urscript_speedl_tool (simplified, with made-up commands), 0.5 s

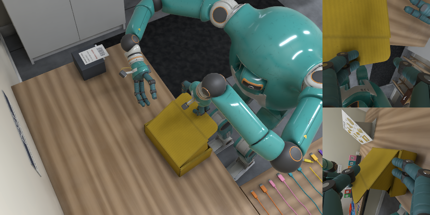R -24 1040 707, 33 36 -87, -44 88 20, 60, tips 0 -39 145, 12 38 146, -12 39 146. L 128 996 676, -18 90 39, -59 -41 70, 65, tips 0 42 146, 12 -41 146, -12 -40 147. Base. Camera 1199, 2 84 54, 100 -2 0

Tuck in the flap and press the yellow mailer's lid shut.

right: speedl(in_tool([0.161, 0.069, 0.050, -0.56, -0.65, -0.10]), a=5)
right: rq_move(94)
right: set_thumb([0.000, -0.004, 0.000])
right: set_index([0.000, 0.004, 0.000])
right: set_middle([0.000, 0.004, 0.000])
left: speedl(in_tool([-0.028, -0.028, 0.060, -0.01, -0.01, 0.00]), a=5)
left: rq_move(123)
left: set_thumb([0.000, 0.000, 0.000])
left: set_index([0.000, 0.000, 0.000])
left: set_middle([0.000, 0.000, 0.000])
set_base([0.000, 0.000, 0.000])
